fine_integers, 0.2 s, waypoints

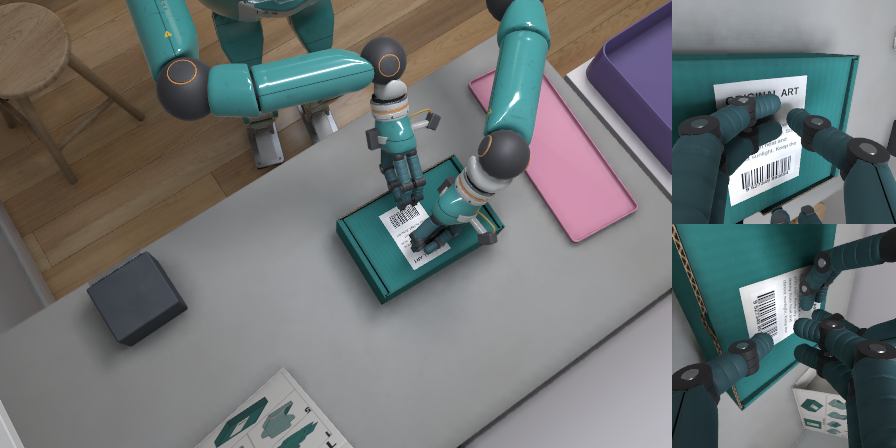R 624 56 939, 72 -5 -70, 69 17 70, 15, tips 0 -17 145, 12 15 146, -12 15 147. L 708 65 914, 19 -48 -86, 14 -85 51, 3, tips 0 11 145, 12 -11 147, -12 -9 146. Base. Camera 924 -180 1948, -27 11 -96, 32 95 1
62418,5639,93937,15868,18408,6176,1510,0,-1691,14550,1152,1536,14639,-1151,1520,14671,70758,6450,91415,25997,2542,2005,346,0,1079,14542,1151,-1080,14681,-1152,-873,14617,0,0,0

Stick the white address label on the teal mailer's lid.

63857,5854,92673,16463,18896,5369,1516,0,-1687,14555,1151,1490,14675,-1152,1503,14698,70928,7013,89552,26152,2569,1910,2707,0,1103,14550,1152,-2440,15029,-1152,-4272,15217,5,-2,1
